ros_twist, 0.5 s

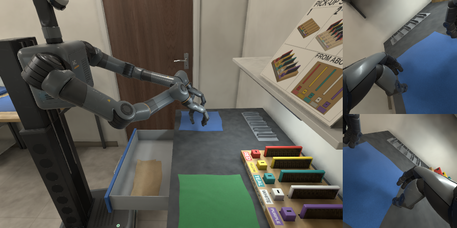R 672 25 853, -1 1 -100, 99 -16 -1, 37, tips 17 20 124, 26 74 125, 6 74 125, -15 74 121. L 713 219 857, 0 -1 -100, -99 16 -1, 37, tips 17 -20 123, 26 -73 125, 6 -74 125, -15 -74 121. Base. Camera 445 -892 1379, 8 89 -45, 99 -11 -5

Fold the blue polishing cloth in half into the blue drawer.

right_twist: {linear: {x: 0.033, y: 0.012, z: -0.035}, angular: {x: 0.00, y: 0.00, z: 0.00}}
right_gripper: {position: 0.037}
right_thumb: {thumb_x: 0.000, thumb_y: 0.000, thumb_z: 0.000}
right_index: {index_x: 0.000, index_y: 0.000, index_z: 0.000}
right_middle: {middle_x: 0.000, middle_y: 0.000, middle_z: 0.000}
right_ring: {ring_x: 0.000, ring_y: 0.000, ring_z: 0.000}
left_twist: {linear: {x: 0.041, y: 0.015, z: -0.035}, angular: {x: 0.00, y: 0.00, z: 0.00}}
left_gripper: {position: 0.038}
left_thumb: {thumb_x: 0.000, thumb_y: 0.000, thumb_z: 0.000}
left_index: {index_x: 0.000, index_y: 0.000, index_z: 0.000}
left_middle: {middle_x: 0.000, middle_y: 0.000, middle_z: 0.000}
left_ring: {ring_x: 0.000, ring_y: 0.000, ring_z: 0.000}
cmd_vel: {linear: {x: 0.000, y: 0.000}, angular: {z: 0.000}}
